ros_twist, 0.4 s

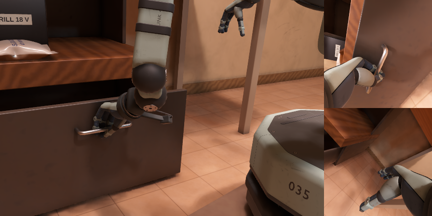R 464 40 457, 0 0 -100, 100 0 0, 81, tips 13 -10 103, 18 89 104, 3 90 105, -11 90 102. L 381 516 214, 23 35 -91, -97 0 -24, 0, tips 13 -41 102, 19 -42 105, 5 -39 104, -10 -43 101. Camera -291 786 546, 79 -51 -33, -53 -85 5

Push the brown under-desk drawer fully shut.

right_twist: {linear: {x: 0.000, y: 0.000, z: 0.000}, angular: {x: 0.00, y: 0.00, z: 0.00}}
right_gripper: {position: 0.081}
right_thumb: {thumb_x: 0.000, thumb_y: 0.000, thumb_z: 0.000}
right_index: {index_x: 0.000, index_y: 0.000, index_z: 0.000}
right_middle: {middle_x: 0.000, middle_y: 0.000, middle_z: 0.000}
right_ring: {ring_x: 0.000, ring_y: 0.000, ring_z: 0.000}
left_twist: {linear: {x: -0.157, y: 0.001, z: 0.000}, angular: {x: 0.00, y: 0.09, z: -0.01}}
left_gripper: {position: 0.000}
left_thumb: {thumb_x: 0.000, thumb_y: 0.000, thumb_z: 0.000}
left_index: {index_x: 0.000, index_y: 0.000, index_z: 0.000}
left_middle: {middle_x: 0.000, middle_y: 0.000, middle_z: 0.000}
left_ring: {ring_x: 0.000, ring_y: 0.000, ring_z: 0.000}
